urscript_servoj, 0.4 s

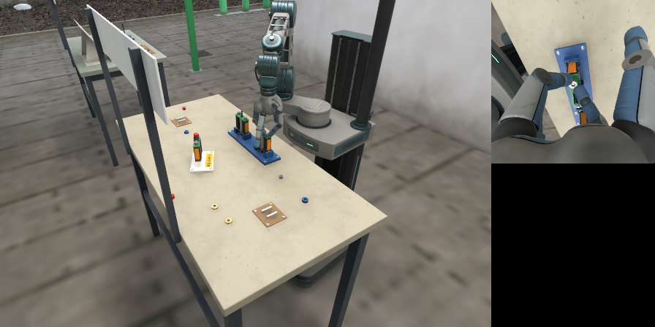R joints 68 -106 -3 124 0 60 100, 347 19 125, 0 0 -100, 47 -88 0, 9, tips 0 -14 157, 103 0 153, 0 14 157, -103 0 153. Torso joints 575. Base. Camera 1042 828 732, -48 -66 -58, -80 60 -2
servoj([1.1951, -1.8531, -0.0582, 2.1590, 0.0030, 1.0446, 1.7409])
rq_move(240)
set_thumb([0.000, -0.014, 0.157])
set_index([0.103, 0.000, 0.153])
set_middle([0.000, 0.014, 0.157])
set_ring([-0.103, 0.000, 0.153])
set_torso([0.575])
set_base([0.000, 0.000, 0.0000])

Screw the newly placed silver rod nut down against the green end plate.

servoj([1.1899, -1.8487, -0.0614, 2.1628, 0.0029, 1.0432, 1.6842])
rq_move(241)
set_thumb([0.000, -0.015, 0.157])
set_index([0.102, 0.000, 0.154])
set_middle([0.000, 0.015, 0.157])
set_ring([-0.102, 0.000, 0.154])
